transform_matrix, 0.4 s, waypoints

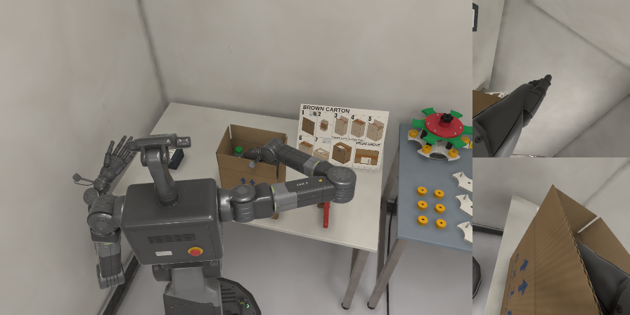R 364 -262 998, 2 6 -100, 76 65 5, 41, tips 15 19 124, 24 76 125, 7 75 125, -10 41 61, -21 40 55. L 346 252 1219, 11 -48 87, -92 27 27, 29, tips 56 -104 74, 26 -141 100, 4 -154 102, -18 -145 97, -40 -123 85. Base. Camera -718 -244 2228, 69 3 -73, -4 -100 -7
right matrix: -0.655 0.756 0.017 0.364 0.755 0.653 0.058 -0.262 0.033 0.051 -0.998 0.998; gripper: 0.041; thumb: 0.015 0.019 0.124; index: 0.024 0.076 0.125; middle: 0.007 0.075 0.125; ring: -0.010 0.041 0.061; little: -0.021 0.040 0.055
left matrix: 0.365 -0.924 0.115 0.346 0.834 0.270 -0.481 0.252 0.413 0.271 0.869 1.219; gripper: 0.029; thumb: 0.056 -0.104 0.074; index: 0.026 -0.141 0.100; middle: 0.004 -0.154 0.102; ring: -0.018 -0.145 0.097; little: -0.040 -0.123 0.085
base: 0.000 0.000 0.000

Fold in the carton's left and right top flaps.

right matrix: -0.655 0.756 0.016 0.363 0.755 0.653 0.058 -0.262 0.033 0.050 -0.998 1.006; gripper: 0.043; middle: 0.006 0.075 0.125; ring: -0.010 0.041 0.063; little: -0.021 0.040 0.057
left matrix: 0.366 -0.924 0.115 0.346 0.834 0.270 -0.481 0.252 0.413 0.272 0.869 1.220; gripper: 0.028; thumb: 0.055 -0.104 0.074; index: 0.027 -0.143 0.097
